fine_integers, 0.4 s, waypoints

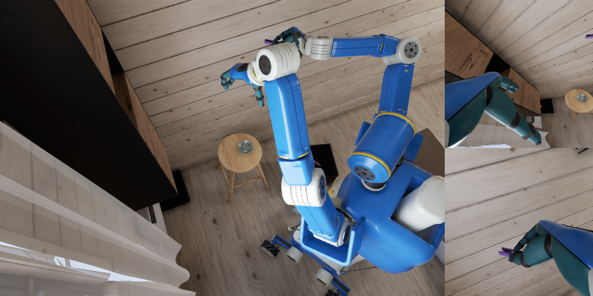R 632 -255 1303, 76 34 -55, 40 -92 0, 1, tips 17 36 125, 16 60 126, 7 44 65. L 489 143 1488, 0 0 -100, -100 0 0, 96, tips 15 12 123, 21 -106 124, 4 -106 125. Base. Camera 159 567 2152, 35 -32 -88, -77 -63 -8
63166,-25455,130313,-25530,-5295,-13690,58,1686,3635,12526,1564,5969,12555,679,4417,6466,48857,14307,148759,22201,-22201,-37,9600,1515,1197,12310,2120,-10563,12425,411,-10616,12531,0,0,0

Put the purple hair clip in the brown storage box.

63106,-25504,129803,-25651,-5384,-13535,0,1664,4396,12230,1670,5265,12349,675,4418,6481,48720,14282,148190,22199,-22208,-14,9600,1515,1197,12310,2120,-10563,12425,411,-10616,12531,-66,3,-11
